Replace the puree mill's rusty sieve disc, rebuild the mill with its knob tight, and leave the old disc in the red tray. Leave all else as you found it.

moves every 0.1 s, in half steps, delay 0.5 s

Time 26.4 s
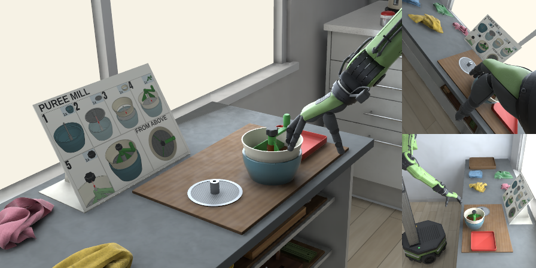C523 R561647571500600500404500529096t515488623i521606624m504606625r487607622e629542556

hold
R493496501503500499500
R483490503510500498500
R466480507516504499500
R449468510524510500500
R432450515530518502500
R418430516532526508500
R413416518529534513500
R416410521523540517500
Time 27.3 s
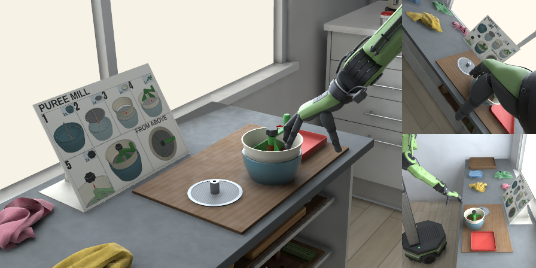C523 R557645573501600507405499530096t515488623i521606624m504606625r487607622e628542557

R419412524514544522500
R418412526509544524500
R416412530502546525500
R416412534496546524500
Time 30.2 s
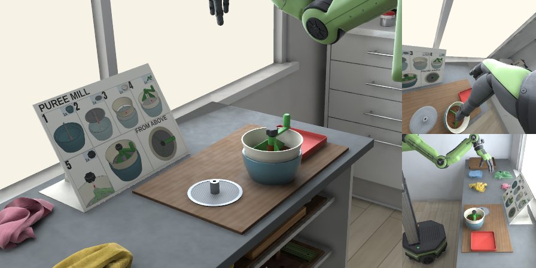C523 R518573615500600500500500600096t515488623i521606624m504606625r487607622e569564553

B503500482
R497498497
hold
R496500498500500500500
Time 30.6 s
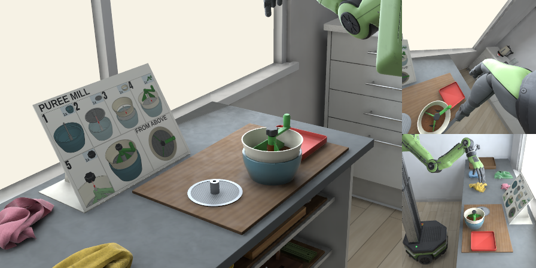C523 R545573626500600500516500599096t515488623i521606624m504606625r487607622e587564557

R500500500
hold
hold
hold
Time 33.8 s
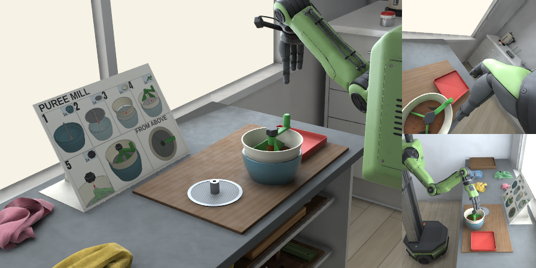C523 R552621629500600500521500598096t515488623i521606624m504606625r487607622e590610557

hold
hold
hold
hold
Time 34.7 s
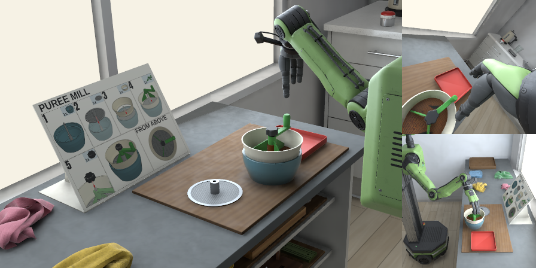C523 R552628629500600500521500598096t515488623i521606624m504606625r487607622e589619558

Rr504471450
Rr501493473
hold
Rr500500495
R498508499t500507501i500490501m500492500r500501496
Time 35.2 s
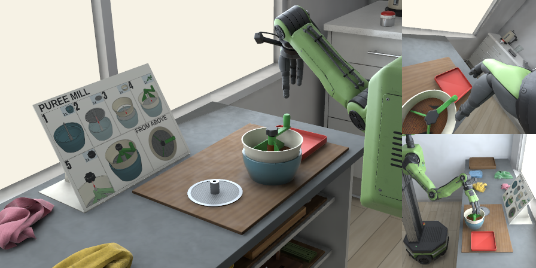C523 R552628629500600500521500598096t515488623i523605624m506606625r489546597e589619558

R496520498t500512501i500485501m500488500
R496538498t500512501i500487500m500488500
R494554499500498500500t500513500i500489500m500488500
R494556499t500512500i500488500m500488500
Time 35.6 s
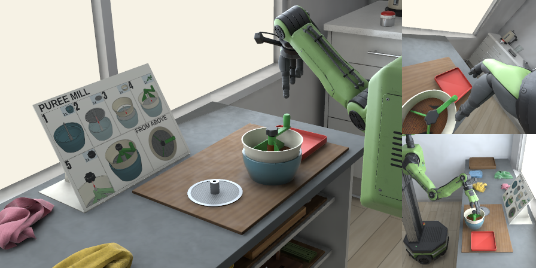C523 R552628629500600500521500598096t515488623i524605624m506606625r490539570e589619558

R496544500t500513500i500488500m500488500
R498528499t500511500i500495500m500488500
R500514500t500504500i500496500m500495500
R500504500t500503500m501496500
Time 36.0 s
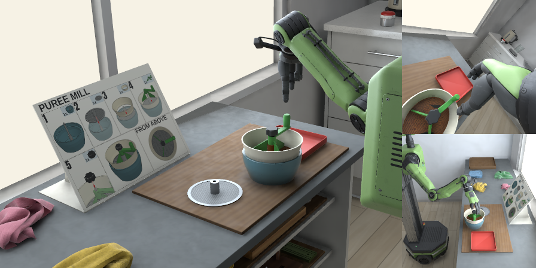C523 R552634629500600500521500598077t515500624i524590625m506594625r490540566e590622556

Rt500501500i500498500
Rt501510499i499495500m500494499r500500498
Rt500502500i500498500m500499500r500499500
Ri500501500r500500501
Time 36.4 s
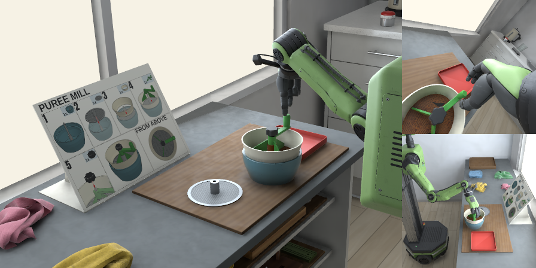C523 R551642629500600500520500598049t515515624i524579625m506579625r490540566e591625554

R501506498t499503500i500495500m500496500r500500501
R501522498t500504500i500495500m500495500
R499532497i500495500m500495500
R498532499t500504500i500495500m500495500
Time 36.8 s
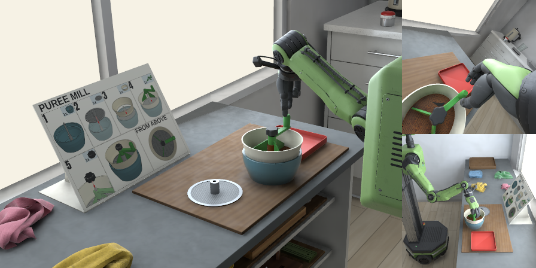C523 R551643629500600500520500598039t516520624i523574625m506574625r490540565e591625554

R500522500t500504500i500495500m500495500
R501512498i500494500m500495500
R500502500t500504500i500494500m500495500
Rt500504500i500494500m500495500
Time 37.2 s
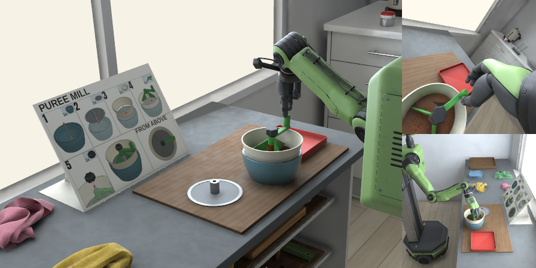C523 R551647628500600500520500598032t515523624i524570625m506571625r490540566e592627553

Rt500504500i500494500m500495500
Rt500504500i500494500m500495500
Rt500504500i500494500m500495500
Rt500499500i500494500m500500499
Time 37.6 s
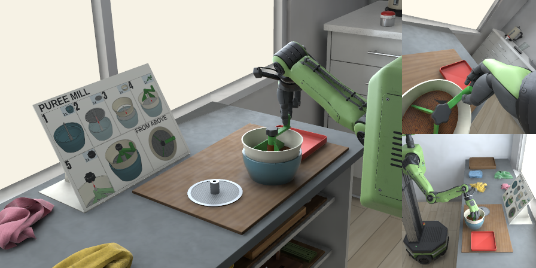C523 R551650628500600500520500598023t515526624i524564626m506565625r490540566e593628552

R505500494500502500500t500502499i500497499m500498499
R514500484500506500500t500508498i499497498m500496498r500500499
R521500472500512500500t501512497i499497498m500494498r500500497
R527500460500516500500
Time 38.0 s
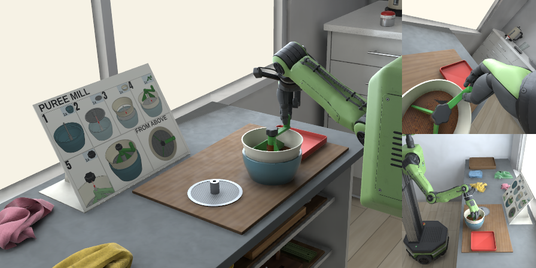C523 R551650629500600500520500598014t515530625i524557626m506560626r490540566e593628552

R525500450500514500500t499509498r500500497
R517500448500510500500t497509498i499495498m499493498r500500497
R508500453498506499500t496510497i498493497m499493497
R501500465t494511496r500500497
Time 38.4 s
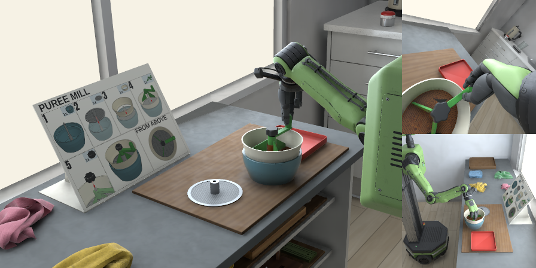C523 R553650626500600500523500597011t516531624i524555625m507560625r490540566e596629551

R499500478r500501497
R498500490500500500500t493510496
R499500497t491510497r500501497
Ri499496499
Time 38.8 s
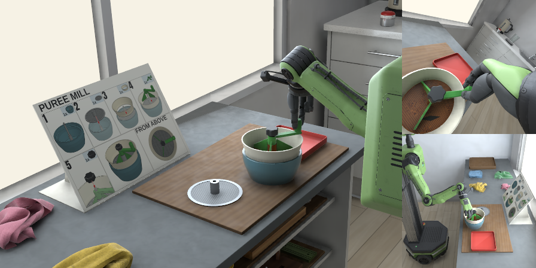C523 R558650616500600501533499595009t520533624i524555625m506559625r490540562e602633548

hold
Rt495505498i500498499m500496498
R501496498t500500499i500500499m500499500r500500501
Rt500499500i500502500m500501500
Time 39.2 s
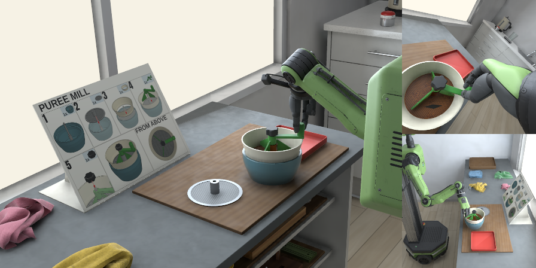C523 R558650612500600500533500594007t520534624i523553624m505559625r490541558e602634547

R500496500t500498500i500503500m500503500
R500490500t499497500i500504500m500504500
R500478500500502500500t498494500i500509500m500506500r500499502
R500470500t496494500i500510501r500499505
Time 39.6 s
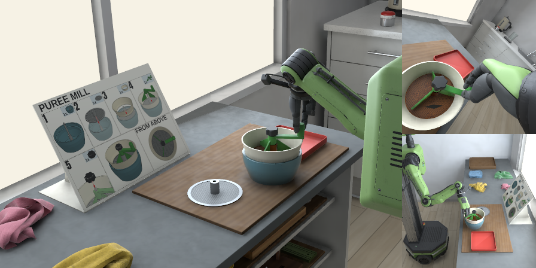C523 R558650612500600500533500594009t521532624i523553624m505559625r490542557e602634547

R500468500t496497500r500499506
R500474500t497500500m501501500r500500505
Rt498501500m501501500r500500504
hold
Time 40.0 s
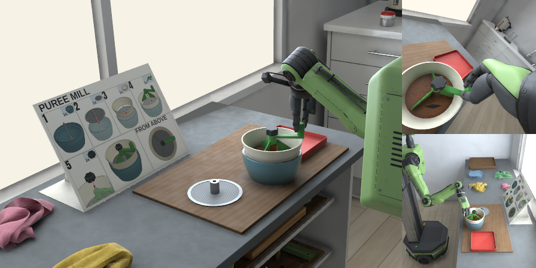C523 R558646612500600500534500594020t520528624i523560624m505564625r490541559e602633548

Ri500501500
hold
R498500499i500502501
Rt499492502i499510502m499494496
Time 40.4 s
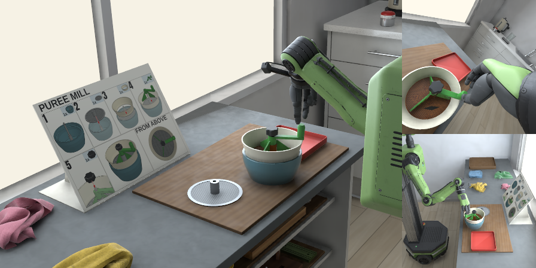C523 R558642612500600500534500594025t516526624i523566625m506566625r490540565e601632549

Rt499479502i497524502m499479478
Rt500470500i495531499m499477461
Rt501470497i495527496m502486459
Ri495516496m501497473
Rt500490498m500500488
Rm500500495
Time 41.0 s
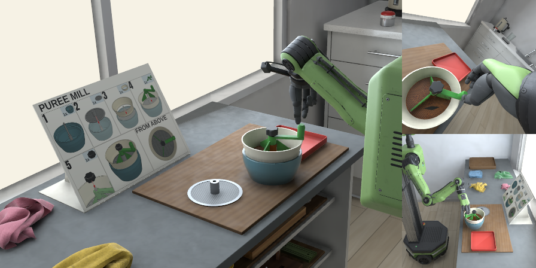C523 R558642612500600500534500594034t515518626i522578628m504557618r490540566e600632549

Ri499500500m500500498
hold
R496494500t500507502i499493502
R484484501497498503500t500511502i500488502
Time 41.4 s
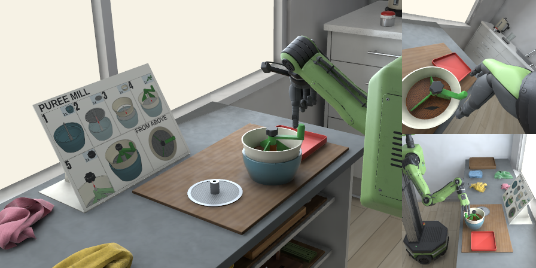C523 R558642612500600500534500594071t515488623i516606624m506543576r490540566e600632549

R464478506491496505500t500511501i500489501
R437482509486492507500t500511500i500488500
R425494510482490510500t500509499i500489499
R435508508485492509500t500510500i500495500
R456520504t500504500i500496500
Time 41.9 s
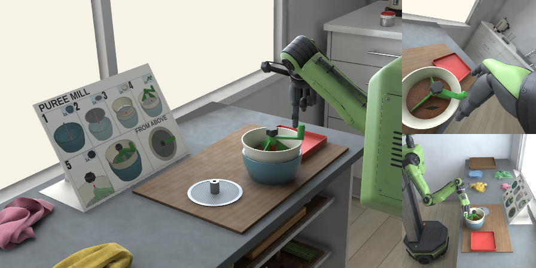C523 R557641612499600500534501594066t515491624i515602625m506543574r490540566e598631550

R481528502497500503500t500501500i500497500
R495526502t500504500i500492500m500500499r500500499
R500514500t500499500i500499500m500501500r500500501
R500504500502500501500t500505500i500496500m500500499r500500499
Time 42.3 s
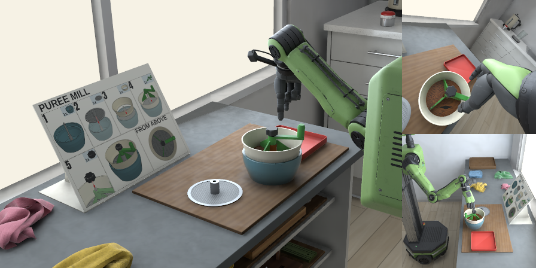C523 R544639614494599488528513595044t515505624i515586625m506543574r490540566e584626552

R500500500t499500500i500503500m500500501r500500501
hold
Rt500499500
hold
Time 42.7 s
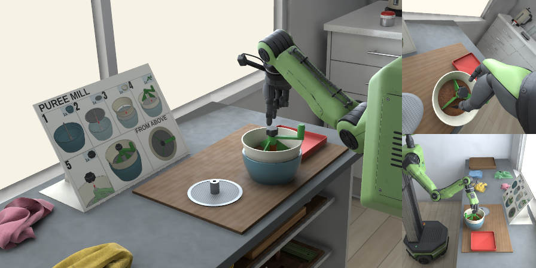C523 R540644614493599485527516595037t515510625i515580625m506543574r490540565e583627550

R500504500t501504500i500495500
R500514500499504502500t500505500
R500524500i500495500
R500530500502502501500t500504500i500495500
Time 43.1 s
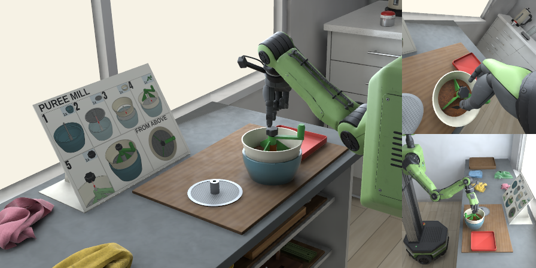C523 R540644614492599486527516595038t514510625i515583625m506544575r490540566e583627550

R500526500t500503500i500495500
R501514498500500500500t500504500i500495500
Rt500504500i500495500
R498502499t500505500i500495500
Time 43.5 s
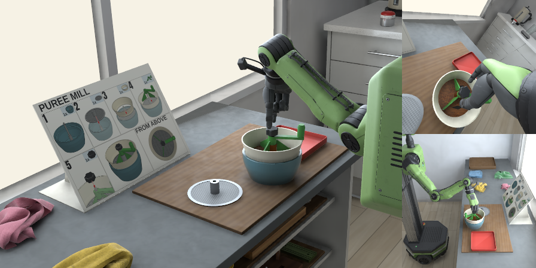C523 R540648614491599486529516594031t515515625i515578625m506544575r490540566e584628550

Rt500505500i500495500
R500502500t500505500i500495500
R500502500t500505500i500495500
R500502500t500505500i500495500
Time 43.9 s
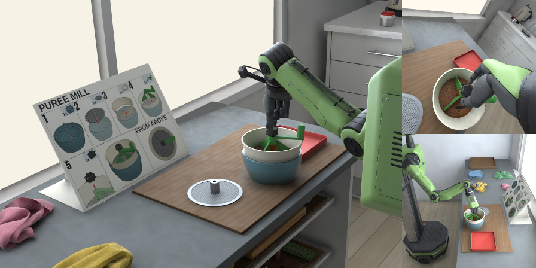C523 R540651614491599486529516594024t515519625i515572625m506544575r490540566e584630549

R500504500t500506499i500495499m500500499r500500499
R500508500t502520494i503482494m500500497r500500497
R500510500500492496500t503532488i505470487
R497510501497472488500t504537485i506467484m500500497r500500497
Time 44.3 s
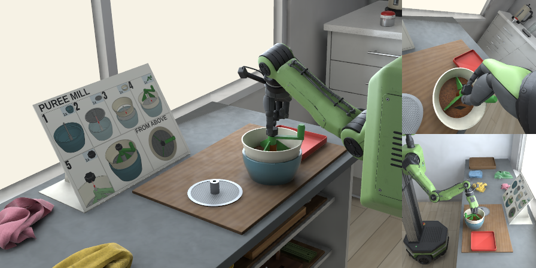C523 R540651614491599486529516594016t515524625i515567626m506544575r490540566e584630548

R494510499497452479500t504537485i505467484m500500497r500500497
R491510500497436472500m500500497
R492510499499428469500m500500497r500500497
R491510496503424469500t497536485m500500497
R489512495507428470500t494535485m500500497r500501497
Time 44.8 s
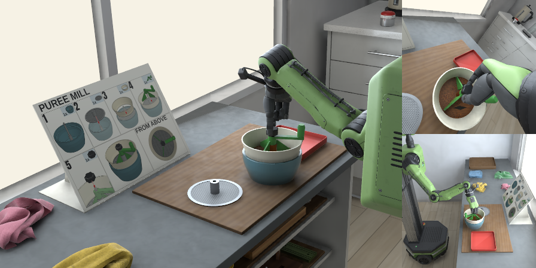C523 R540652614494599486524515596013t516526624i516564625m506544572r490540564e584630548

R492512494509440476500
R495512496508456482500i506466484m500500497r500501497
R498510499
R499510502499494497500
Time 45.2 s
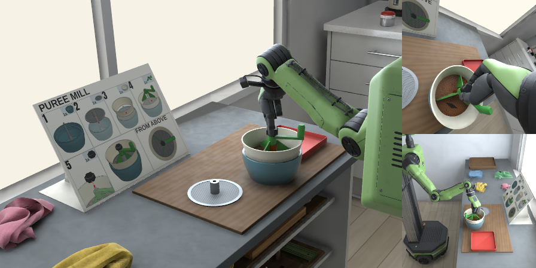C523 R540652614524597492474515595012t523527624i515564625m506544568r490540560e583630548

Ri505467484m500501498r500501499
hold
R500508500503484493500
R501508494516452479500
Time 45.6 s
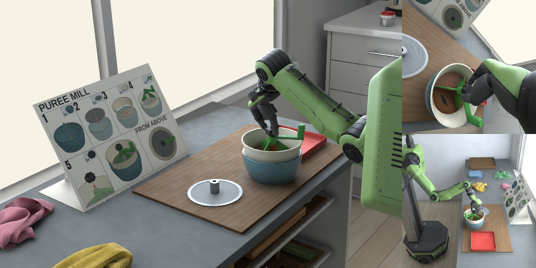C523 R539652614537593507447515583013t516526624i516564625m506544564r490542557e583633546

R500508491527430469500i505469485
R502508490535428467500
R501506492529444476500
R501504498515472487500
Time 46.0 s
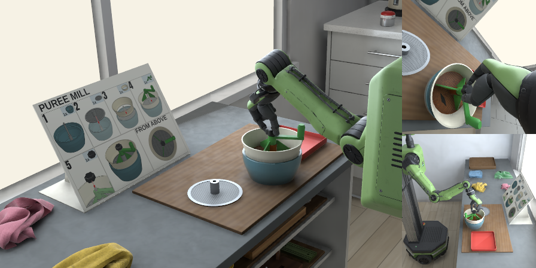C523 R539652614538592510443514581014t516525624i516563625m506545562r490543556e584634545

Rt501535486
R501502503
hold
R501500503t500521494i503482494
